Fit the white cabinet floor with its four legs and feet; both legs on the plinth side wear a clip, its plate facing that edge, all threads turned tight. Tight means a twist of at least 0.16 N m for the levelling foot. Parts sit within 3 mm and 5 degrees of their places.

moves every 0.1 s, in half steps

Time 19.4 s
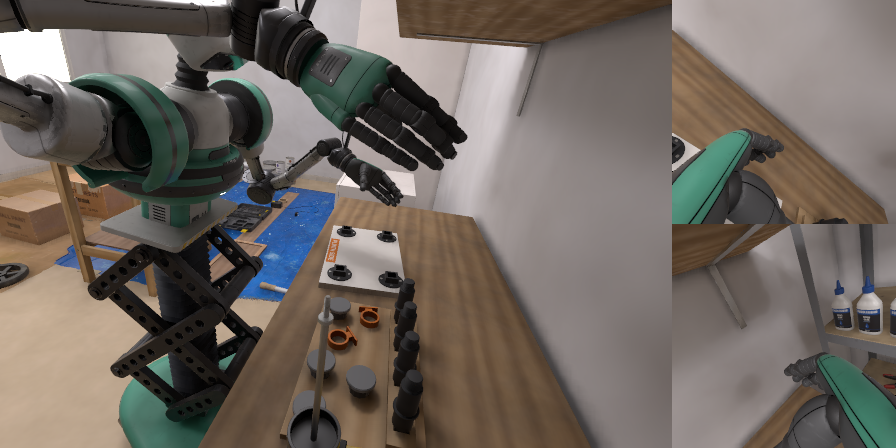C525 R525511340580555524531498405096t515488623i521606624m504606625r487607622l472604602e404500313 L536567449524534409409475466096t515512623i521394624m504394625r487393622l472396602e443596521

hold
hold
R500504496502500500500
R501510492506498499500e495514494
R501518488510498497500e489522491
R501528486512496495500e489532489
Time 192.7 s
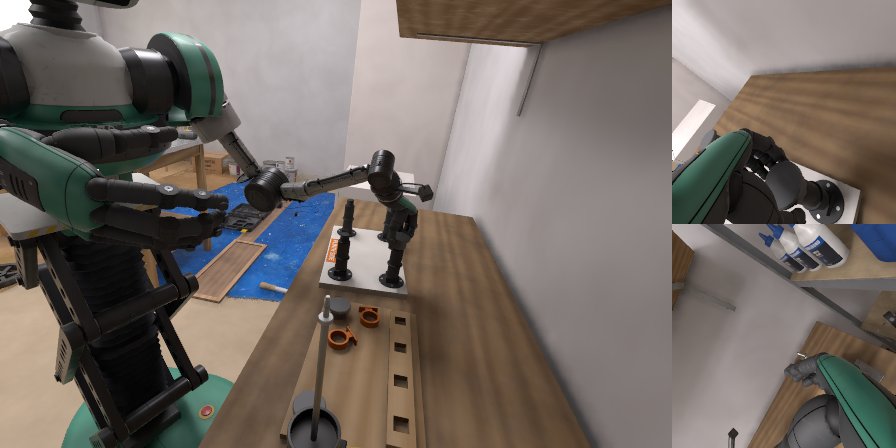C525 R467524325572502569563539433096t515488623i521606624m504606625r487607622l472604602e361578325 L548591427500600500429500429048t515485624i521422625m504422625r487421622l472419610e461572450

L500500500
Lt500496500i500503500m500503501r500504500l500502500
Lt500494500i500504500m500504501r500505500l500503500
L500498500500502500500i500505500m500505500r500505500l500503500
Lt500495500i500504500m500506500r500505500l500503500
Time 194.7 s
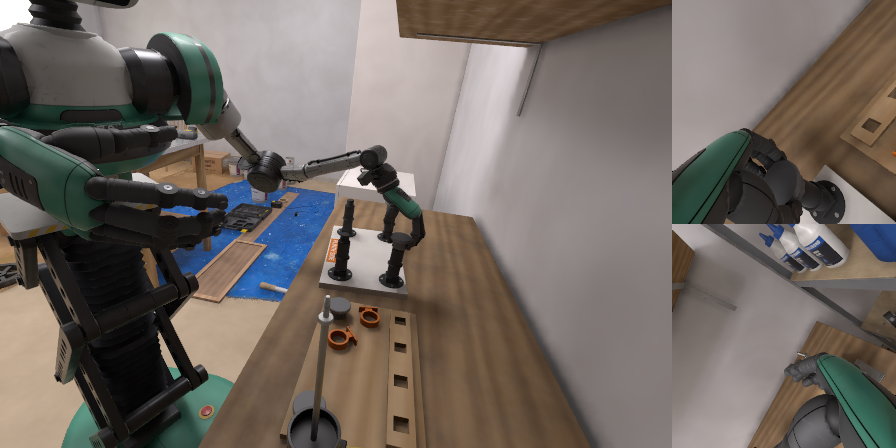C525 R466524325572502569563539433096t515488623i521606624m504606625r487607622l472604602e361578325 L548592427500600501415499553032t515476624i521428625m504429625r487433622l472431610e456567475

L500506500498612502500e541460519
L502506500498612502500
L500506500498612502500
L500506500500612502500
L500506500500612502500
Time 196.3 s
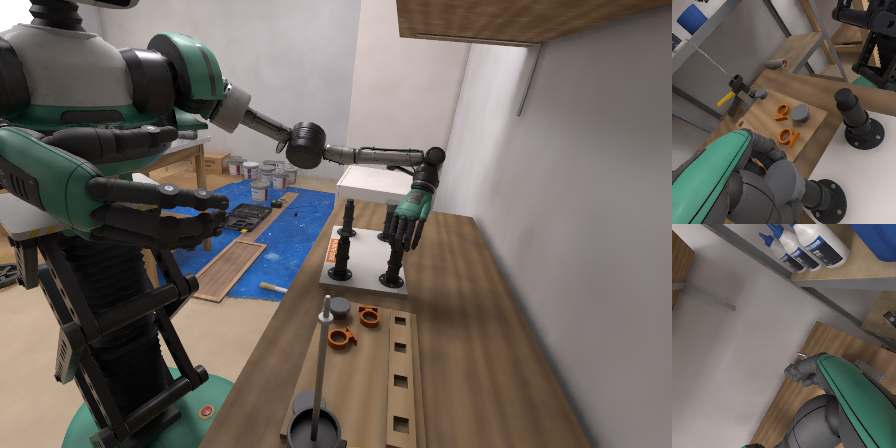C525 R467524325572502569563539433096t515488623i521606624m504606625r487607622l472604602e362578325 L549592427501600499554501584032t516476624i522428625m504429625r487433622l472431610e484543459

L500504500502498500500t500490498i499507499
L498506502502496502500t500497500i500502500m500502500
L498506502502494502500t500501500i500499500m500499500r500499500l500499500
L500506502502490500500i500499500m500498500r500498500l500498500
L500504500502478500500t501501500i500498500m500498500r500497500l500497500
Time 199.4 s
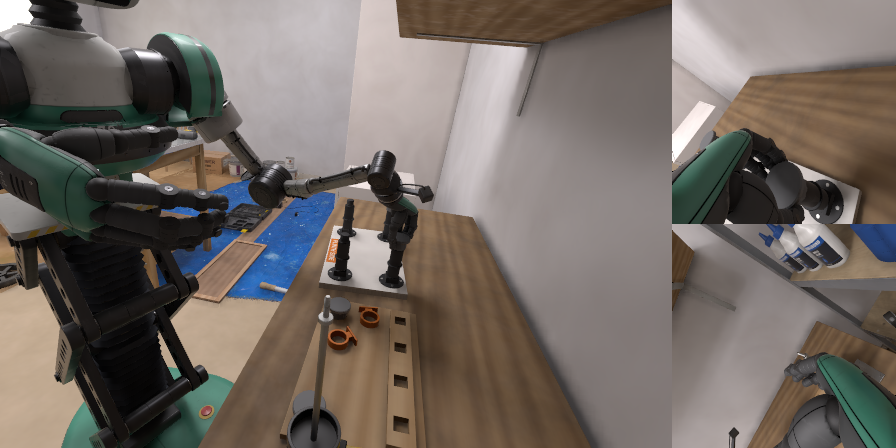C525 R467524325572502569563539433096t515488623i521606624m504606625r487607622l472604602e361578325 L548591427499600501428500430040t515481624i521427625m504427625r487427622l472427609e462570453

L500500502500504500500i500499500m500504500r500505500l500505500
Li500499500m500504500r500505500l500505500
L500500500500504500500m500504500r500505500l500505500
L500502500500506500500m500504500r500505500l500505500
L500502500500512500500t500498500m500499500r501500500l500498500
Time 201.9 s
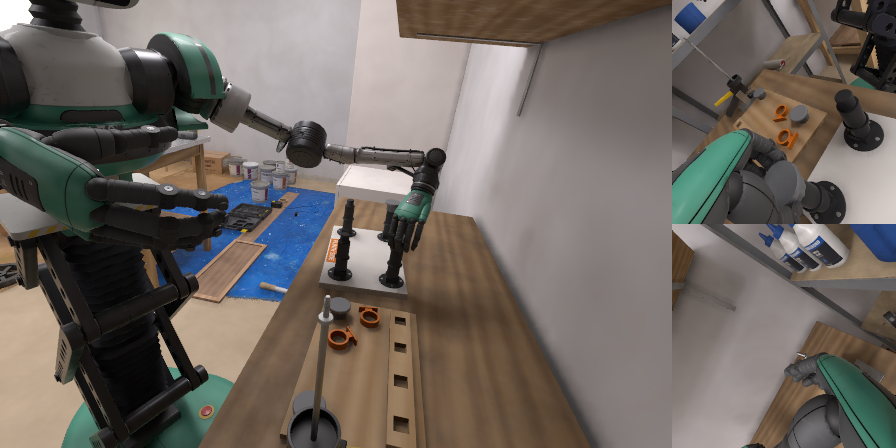C525 R466524325572502569563539433096t515488623i521606624m504606625r487607622l472604602e361578325 L548592427500600500554500584031t516477623i521429625m504432625r488436622l472433609e484542460

Lt500490499i499506499m500505499
L500502502500498500500t500497500i500502500m500502500
L502502502500496500500t501500500i501500500m499500500r500499500l500499500
L502502502500492500500t501501500i501499500m500499500r500498500l500498500
L500502500502488500500t500502500i500498500m500498500r500497500l500497500
L500502500502478498500t500502500i500498500m500498500r500497500l500497500
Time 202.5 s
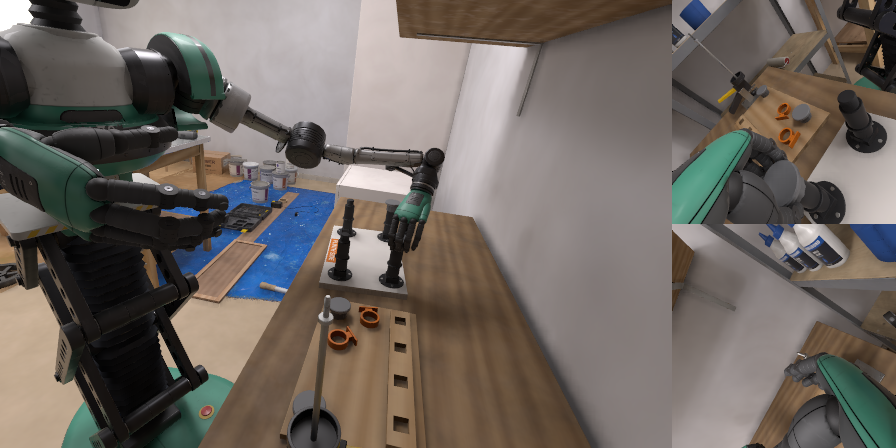C525 R467524325572502569563539433096t515488623i521606624m504606625r487607622l472604602e361578325 L548593427499600500550500587035t516479624i522428625m503430625r488434622l472432609e484543461

L500500500500464498500t500505500i500495500m500493500r500493500l500493500
L500498502500438500500i500496500m500492500r500489500l500489500
L500496502500414500500i499497500m501494500r500490500
L500496502500402500500
L500496500498400498500t499501500i500499500e431540560
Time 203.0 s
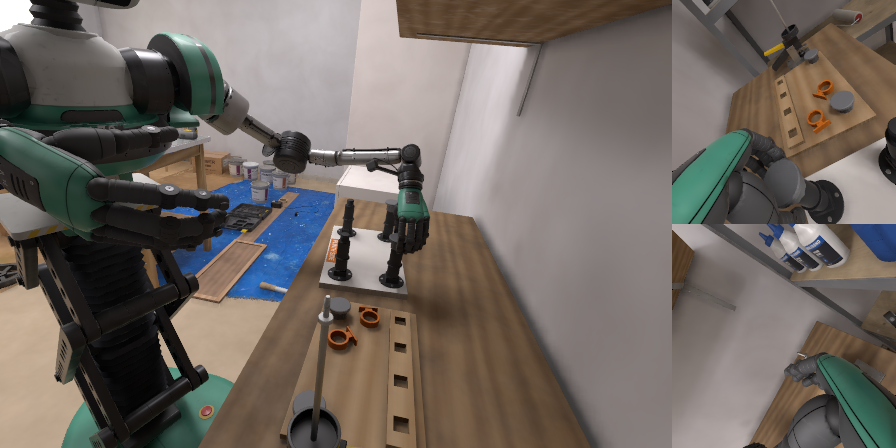C525 R467524325572502569563539433096t515488623i521606624m504606625r487607622l472604602e361578325 L548593427499600501491499600046t516484624i521423625m504422625r487422622l472420609e472552476

L500496500498400498500i500499500
L500496500500402500500
L500496500500404500500e456528516
L500498500500406500500
L500500500500404500500
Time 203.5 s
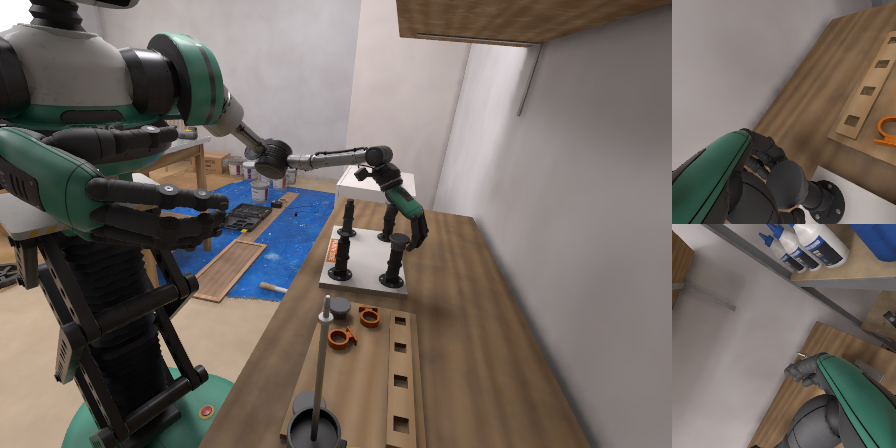C525 R467524325572502569563539433096t515488623i521606624m504606625r487607622l472604602e361578325 L548592427499600500417499556048t515485624i521422625m504422625r487421622l472420609e458560483

L500500498500402500500
L500500498500400500500
L500500498502398500500
L500500498502398500500
L498500496502402500500
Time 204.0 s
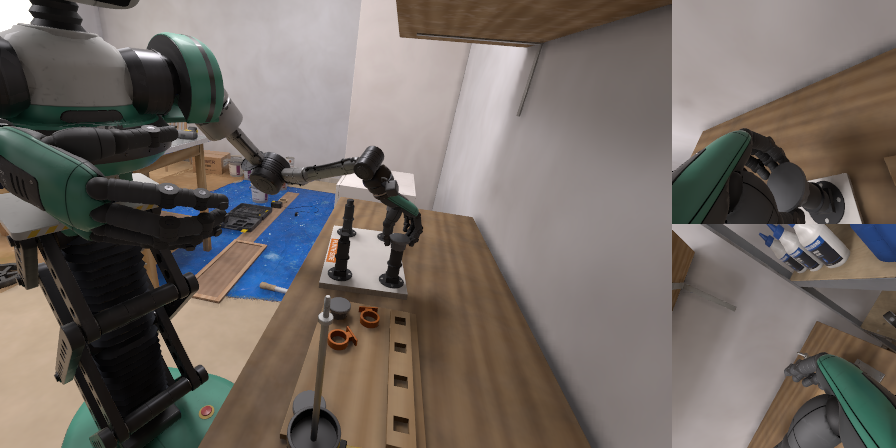C525 R466524325572503569563539433096t515488623i521606624m504606625r487607622l472604602e362578325 L548592427500600500405500469048t514485624i521422625m504422625r487421622l472420609e459568469

L498498496502418502500t501500501
L498498496502438502500
L500500498502464502500
Lt501499500
Lt500499500
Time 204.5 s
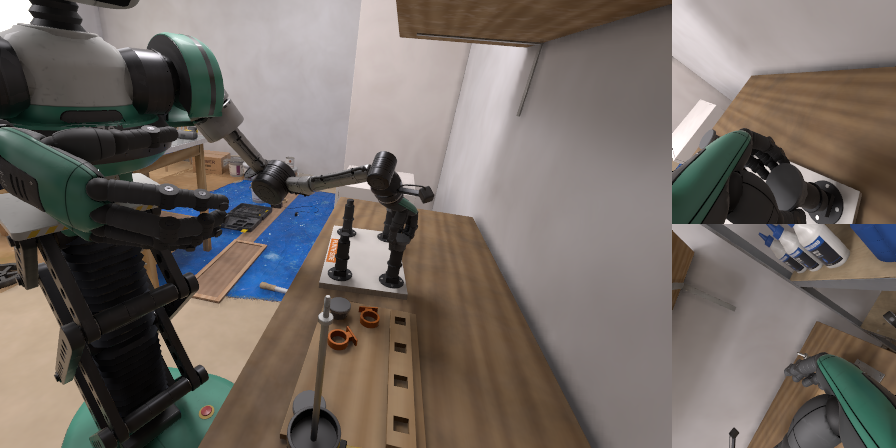C525 R467524325572502569563539433096t515488623i521606624m504606625r487607622l472604602e362578325 L548591427500600500430500429048t515485625i521422625m504422625r487421622l472420609e464569456

L498498500
L498498500500500500500t500497500i500503500m500503500r500503500l500504500
L500500500t500494500i500505500m500505500r500505500l500506500
L500500500500502500500m500505500r500505500l500507500
L500500500500504500500t500500499i500505500m500505500r500505500l500506500
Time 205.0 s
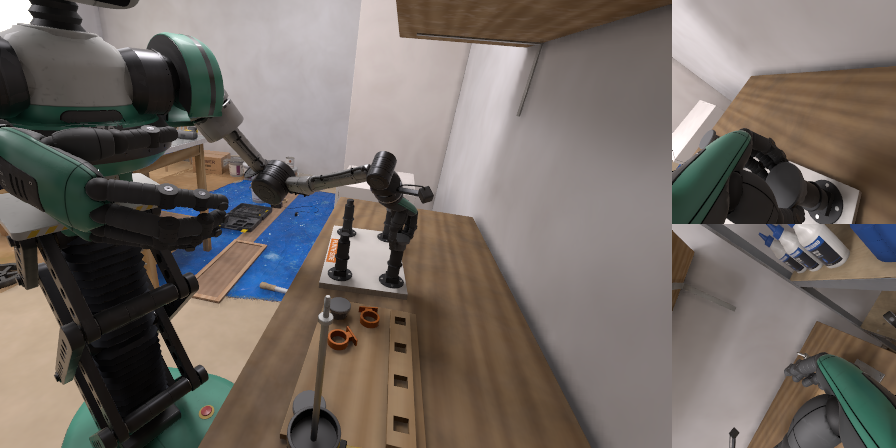C525 R466524325572502569563539433096t515488623i521606624m504606625r487607622l472604602e361578325 L548591427500600500429500430040t515482625i521427625m504427625r488426622l472426609e464569456

Li500505500m500505500r500505500l500506500
L502500502498502500500m500505500r500505500l500506500
L500500500498504500500i500499500m500505500r500505500l500505500
L498498500500504500500m500505500r500505500l500505500
L498500500t500498501i500501500m500501500r500505500l501502500
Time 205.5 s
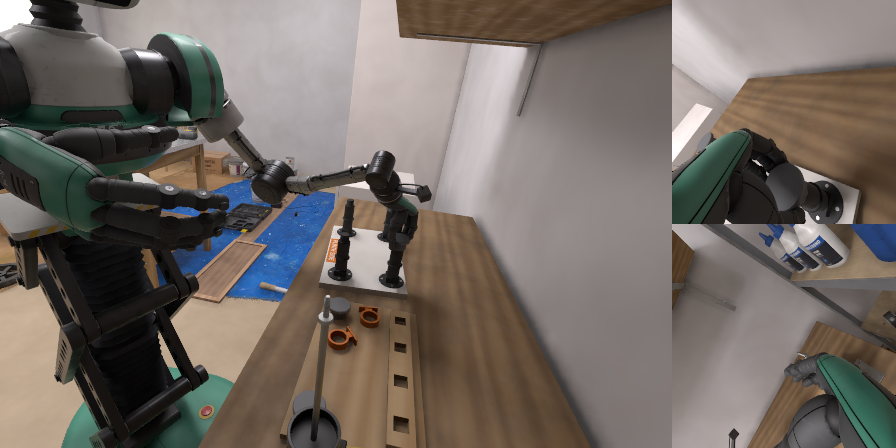C525 R467524325572503569563539433096t515488623i521606624m504606625r487607622l472604602e362578325 L548591427500600500427500432039t515484624i521428625m504433626r488434622l472435609e463569457

L500502500500506500500t500490499i500506499m500502498
L500502500500514500500t501483497i500510498m500504498
L500502500500528500500t501479496i500510498m500506498
L502502500500544500500t500486498i500508499m500505499
L502502502500564500500t500486498i499510498m500507498r500501500l500501500
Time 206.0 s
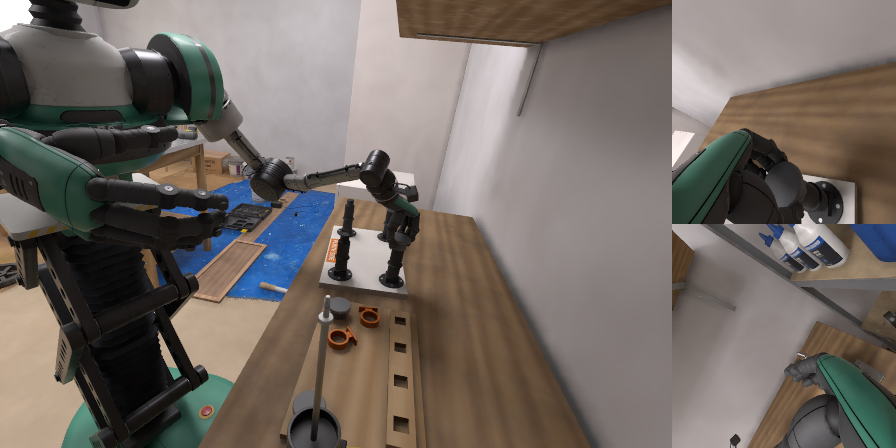C525 R466524325572502569563539433096t515488623i521606624m504606625r487607622l472604602e362578325 L548592427500600500412500452033t516479624i521430625m504432625r488437622l473435609e461569462

L500504502500576502500
L500504502500582502500t500483496i499512497
L500504500498582500500t500481496i500513497m501508498
L500504500498582500500t500480496
L500502500498582500500
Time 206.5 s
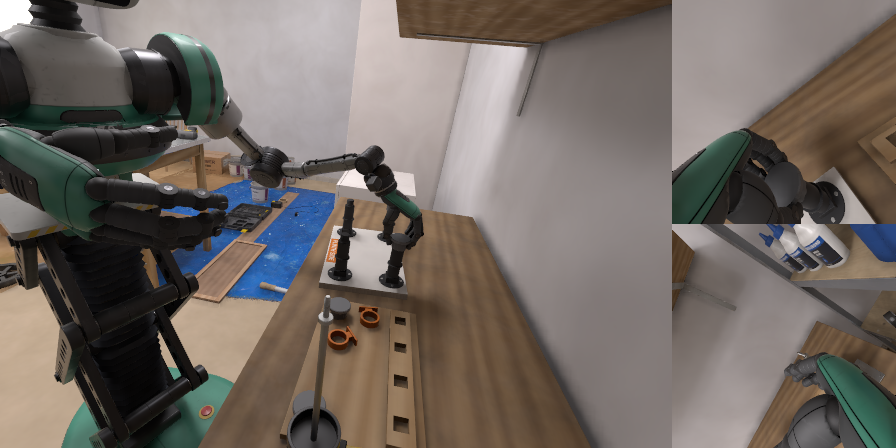C525 R466524325572502569563539433096t515488623i521606624m504606625r487607622l472604602e361578325 L548592427500600500403500525032t515478624i522431625m504433625r488437622l473436609e457565478

L500502500500574502500m500509497
L500504498500564502500
L500502498498554500500
L500502500498548500500
L500502500500544502500
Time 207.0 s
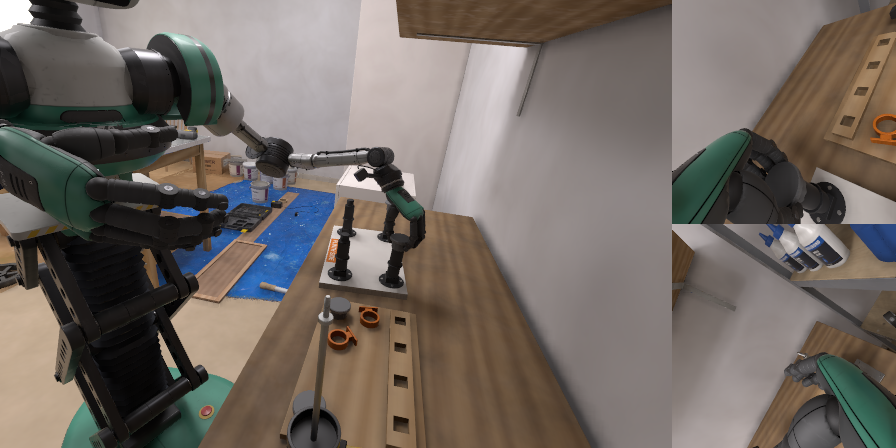C525 R466524325572502569563539433096t515488623i521606624m504606625r487607622l472604602e361578325 L548592427500600500429500571032t515478624i522431625m504433625r488437622l473436609e460559484

L500502500500542502500
L500502500500542500500
L498502500500542500500t501483496i499512497m501508497
L498502500500542500500t501481496i499513497
L498504500500544500500
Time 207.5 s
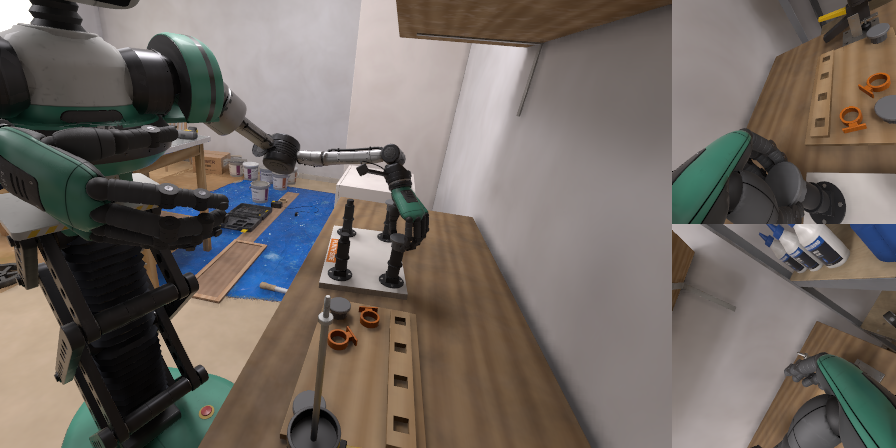C525 R467524325572502569563539433096t515488623i521606624m504606625r487607622l472604602e362578325 L548592427500600500461500592031t517478624i521431625m504433625r488437622l473436609e465555482

L498504500500544500500t499481495
L498502500500544502500
L498502500502544502500
L498502500502542500500
L498502500500532500500t496482496
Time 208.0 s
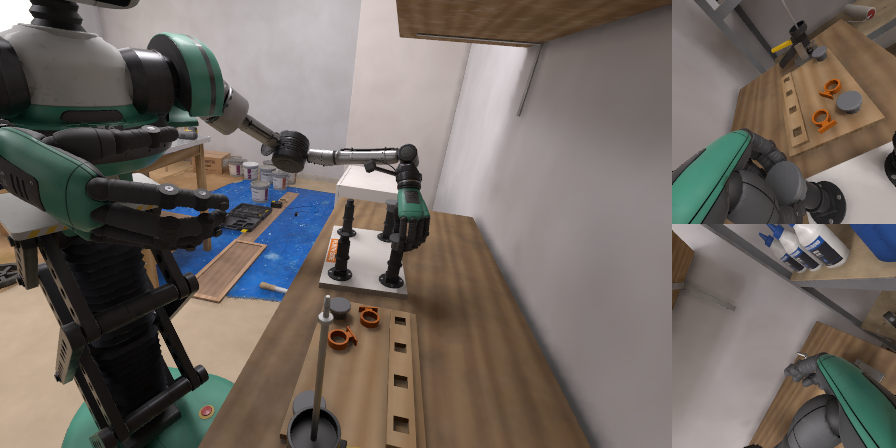C525 R467524325572503569563539433096t515488623i521606624m504606625r487607622l472604602e362578325 L548593427500600500498500600031t519478623i521430625m504434625r488437622l473436609e472551476

L498502500500522500500
L498502500502516500500
L500500500500494500500t493482496
hold
hold
